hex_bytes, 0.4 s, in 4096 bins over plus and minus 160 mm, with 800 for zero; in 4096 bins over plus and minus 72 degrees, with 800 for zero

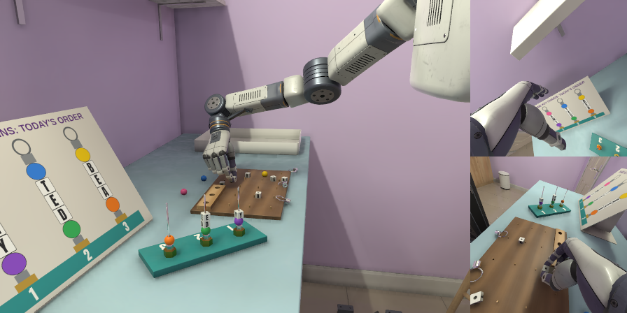R -15 324 984, 32 94 -12, -37 0 -93, 3, tips 15 33 124, 16 57 125, 6 43 71, -10 40 63, -21 39 57. L -215 -131 643, 0 100 0, 98 0 -21, 96, tips 15 12 123, 21 -106 124, 4 -106 125, -13 -107 122, -28 -104 102. Camera 364, 0 26 97, 100 2 0

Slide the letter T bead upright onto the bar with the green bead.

961B2D6817AA7FC8DFFFF8017F18048038067FD8018027CF8018057E27FA8117E47FF800800800800800000800800800800800800800800800800800800800800800
